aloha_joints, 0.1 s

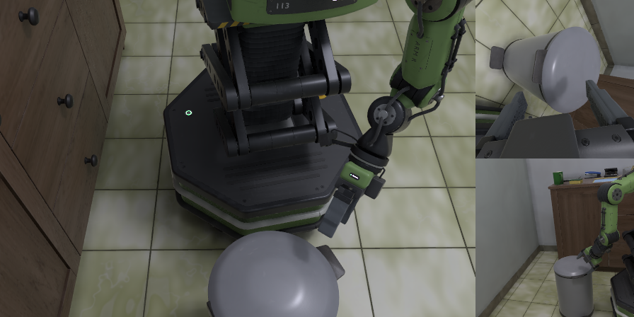R joints -30 97 4 88 44 -13 -6, 422 32 437, 45 -47 -76, 51 -56 65, 94. Torso joints 46. Camera 798 -238 1221, -58 12 -81, 21 98 0
[-0.523, 1.689, 0.065, 1.540, 0.769, -0.223, -0.106, 1.00, 0.046]

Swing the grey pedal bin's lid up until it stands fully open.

[-0.586, 1.771, 0.061, 1.394, 0.795, -0.161, -0.133, 1.00, 0.046]
